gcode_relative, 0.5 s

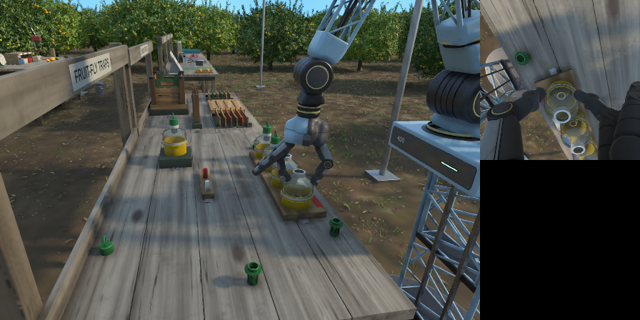R 504 21 143, 1 -1 -100, 94 -34 1, 52, tips 0 -39 176, 30 124 158, 0 37 178, -30 121 160. Base. Camera 758 779 518, -10 -92 -39, -100 10 1

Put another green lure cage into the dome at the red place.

G91 G1 X-62.4 Y70.2 Z-39.6 A0.4 B0.3 C6.9 S52.1
